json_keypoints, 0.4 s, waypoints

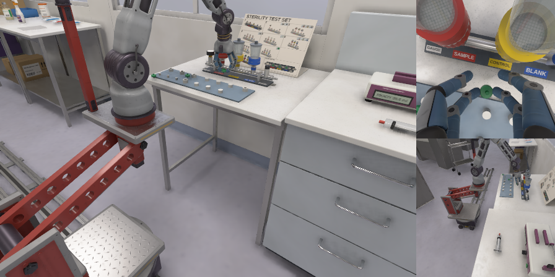R 817 -91 925, 25 7 -97, 24 -97 -1, 44, tips 18 -30 146, 18 30 147, -18 20 148, -18 -17 147. Base. Camera -240 -769 1316, 67 50 -55, 60 -80 0
{"arm": {"points": [787.6, -99.7, 1041.0, 809.3, -60.0, 925.4, 824.9, -121.9, 924.7], "thumb": [18.5, -29.9, 146.5], "index": [18.4, 30.0, 146.7], "middle": [-18.4, 20.1, 148.3], "ring": [-18.4, -17.5, 147.3]}, "base": [0.0, 0.0, 0.000]}

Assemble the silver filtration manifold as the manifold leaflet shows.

{"arm": {"points": [795.7, -137.8, 1152.3, 820.6, -101.9, 1036.1, 830.0, -165.1, 1036.1], "thumb": [18.4, -29.9, 146.4], "index": [18.4, 30.1, 146.7], "middle": [-18.4, 14.1, 146.5], "ring": [-18.4, -9.4, 144.8]}}
